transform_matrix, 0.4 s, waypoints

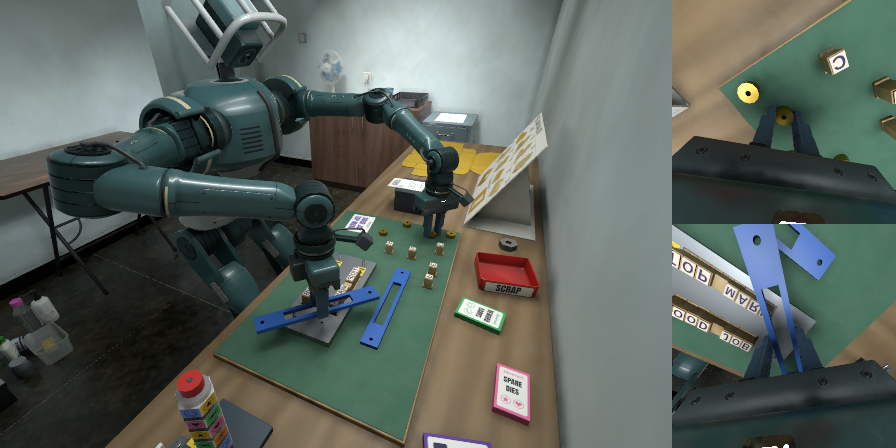R 457 -331 78, 0 -1 -100, 72 -70 1, 33. L 590 87 30, 1 0 -100, -68 -73 -1, 24. Base. Camera 686 -713 511, -38 77 -51, 90 43 -2
right matrix: 0.697 0.717 0.000 0.457 0.717 -0.697 -0.009 -0.331 -0.006 0.007 -1.000 0.078; gripper: 0.033
left matrix: 0.734 -0.680 0.007 0.590 -0.680 -0.734 0.003 0.087 0.003 -0.007 -1.000 0.030; gripper: 0.024
base: 0.000 0.000 0.000

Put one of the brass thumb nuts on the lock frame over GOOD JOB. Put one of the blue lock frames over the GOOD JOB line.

right matrix: 0.096 0.995 -0.002 0.414 0.995 -0.096 0.001 -0.248 0.000 -0.002 -1.000 0.078; gripper: 0.000
left matrix: 0.728 -0.686 -0.001 0.591 -0.686 -0.728 0.003 0.087 -0.003 -0.002 -1.000 0.029; gripper: 0.000
